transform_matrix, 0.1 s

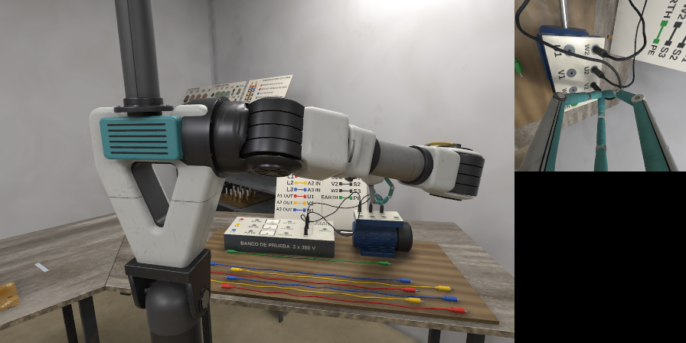R 714 -464 1096, 55 -27 -79, 71 -35 61, 0, tips 0 -2 198, 4 6 200, -5 6 200. Base. Camera -462 -307 1461, 94 26 -21, 26 -97 -3
matrix: 0.445 0.711 0.545 0.714 0.896 -0.350 -0.274 -0.464 -0.004 0.610 -0.792 1.096; gripper: 0.000; thumb: 0.000 -0.002 0.198; index: 0.004 0.006 0.200; middle: -0.005 0.006 0.200
base: 0.000 0.000 0.000

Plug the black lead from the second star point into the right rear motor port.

matrix: 0.446 0.719 0.534 0.717 0.895 -0.353 -0.272 -0.468 -0.007 0.599 -0.801 1.098; thumb: 0.000 0.001 0.196; index: -0.008 -0.004 0.195; middle: 0.006 -0.004 0.195
